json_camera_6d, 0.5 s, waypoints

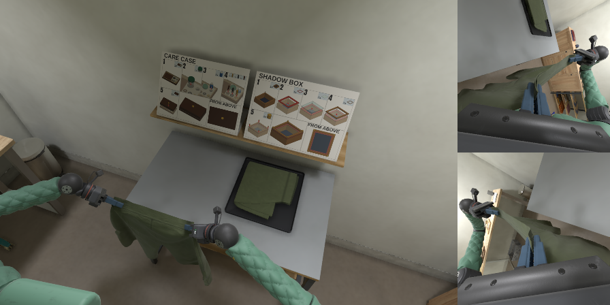R -161 300 1158, -73 3 68, 67 19 72, 3. L -460 220 1223, 82 46 34, 34 8 -94, 4. Base. Camera 2101, 1 -64 -77
{"right": {"position": [-0.161, 0.300, 1.158], "rotation": [0.106, -0.982, 0.159, 0.671, 0.188, 0.717], "gripper": 0.003}, "left": {"position": [-0.460, 0.220, 1.223], "rotation": [0.456, -0.886, 0.086, 0.340, 0.084, -0.937], "gripper": 0.004}, "base": [0.000, 0.000, 0.000]}

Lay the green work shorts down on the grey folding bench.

{"right": {"position": [-0.146, 0.335, 1.254], "rotation": [0.381, -0.849, 0.367, 0.688, 0.526, 0.501], "gripper": 0.000}, "left": {"position": [-0.448, 0.253, 1.321], "rotation": [0.246, -0.882, 0.401, 0.600, -0.186, -0.778], "gripper": 0.000}, "base": [0.000, 0.000, 0.000]}
